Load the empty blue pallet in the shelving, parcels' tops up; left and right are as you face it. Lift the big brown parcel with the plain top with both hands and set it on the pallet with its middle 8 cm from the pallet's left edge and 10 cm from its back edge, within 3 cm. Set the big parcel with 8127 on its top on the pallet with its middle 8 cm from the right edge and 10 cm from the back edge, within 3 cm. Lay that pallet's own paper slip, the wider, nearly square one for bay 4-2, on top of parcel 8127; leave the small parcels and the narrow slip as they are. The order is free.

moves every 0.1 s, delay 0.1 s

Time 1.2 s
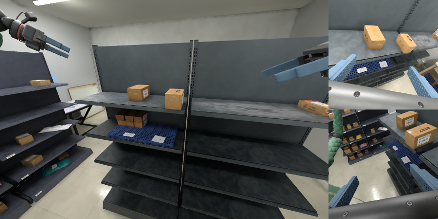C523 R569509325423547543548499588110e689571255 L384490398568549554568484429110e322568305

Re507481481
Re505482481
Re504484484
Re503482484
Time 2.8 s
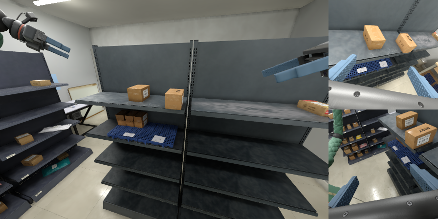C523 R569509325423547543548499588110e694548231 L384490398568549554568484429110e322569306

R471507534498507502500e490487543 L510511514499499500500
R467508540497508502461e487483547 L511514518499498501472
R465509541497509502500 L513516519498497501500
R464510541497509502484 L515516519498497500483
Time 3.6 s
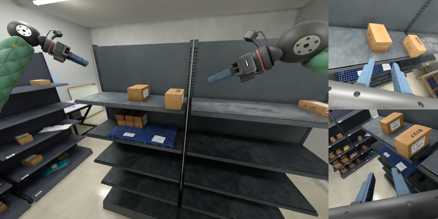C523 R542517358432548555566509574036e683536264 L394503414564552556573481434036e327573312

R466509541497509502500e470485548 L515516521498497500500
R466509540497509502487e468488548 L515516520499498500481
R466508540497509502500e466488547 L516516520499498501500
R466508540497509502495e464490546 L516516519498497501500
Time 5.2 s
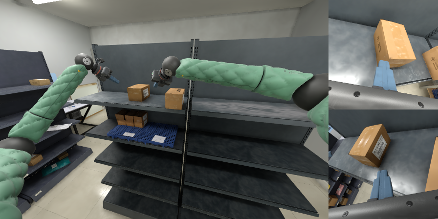C523 R483535428458555573591529530000e620521326 L419533450555560558581476447000e346583333

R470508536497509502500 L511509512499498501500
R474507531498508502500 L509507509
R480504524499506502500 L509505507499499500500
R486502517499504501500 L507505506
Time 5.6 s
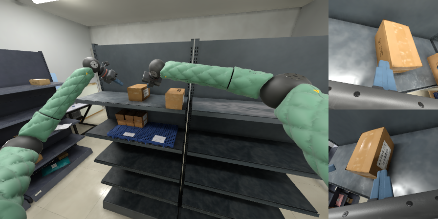C523 R470539443466557575593532518000e600521334 L423538455554561558583476449000e350585336

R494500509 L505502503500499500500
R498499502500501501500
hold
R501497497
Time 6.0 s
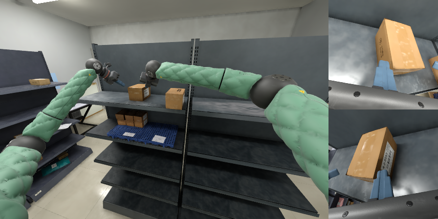C523 R467540447467558575593533515000e593523336 L425539457553562558583475450000e352585338

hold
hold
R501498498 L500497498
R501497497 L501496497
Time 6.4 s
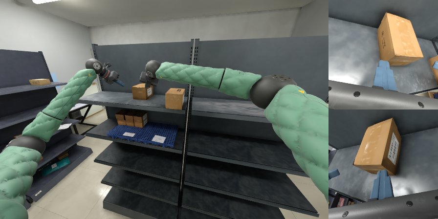C523 R467539447467557575593533515000e592523337 L424539457553561558583475450000e352585338

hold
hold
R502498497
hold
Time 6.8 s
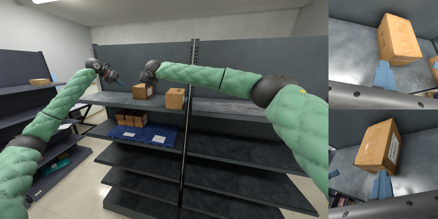C523 R467539446467557575593533515000e593522336 L424539457553561558583475450000e352585338

R503498501500501499500 L502498502
R507498512501504496500 L508498511
R512500522501506494500 L514500520500499500500
R513505529501506494500 L517505527
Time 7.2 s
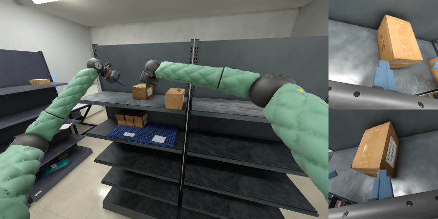C523 R469539450472558577595530512000e591522337 L426539460553561558583475450000e353585340

R514512531501505495500 L517510529
R509518528501503497500e473515510 L514517527
R506521524 L512522523
R501520519 L510521517
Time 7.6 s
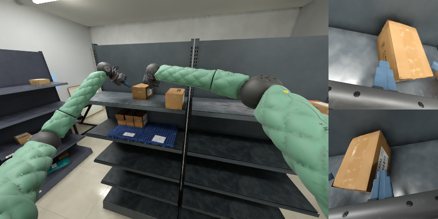C523 R473546463480559578597524507000e584523338 L432545472553562558583475451000e362586346

R498516515 L511516513
R494510511 L513510507
R491505507 L515505502
R490501503 L514501498
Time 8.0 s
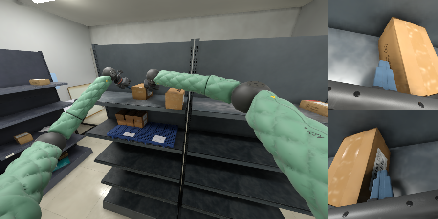C523 R471552470480559578597524507000e579528340 L437552478553562559584475451000e366588348

R492499501 L511498497
R494499499500500500500 L508498497
hold
L507498497
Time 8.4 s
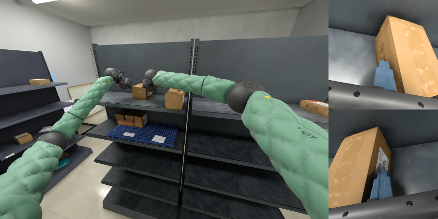C523 R469553471481559579597523506000e575529341 L439553478552562559584476452000e367589349

hold
R494496496 L507496496
R493490493 L507489492
R491484486 L506483485
R489483472 L504482471
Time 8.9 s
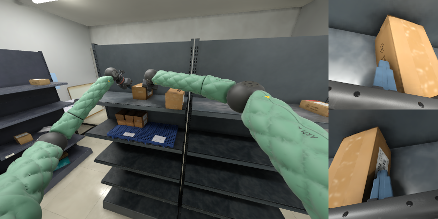C523 R469552470482559579597523505000e575528341 L439552477551562559585476452000e367588349

R487486458 L502486458e489508490
R485491448 L501491448
R485494444 L501495444
R485497444e508496497 L501498444
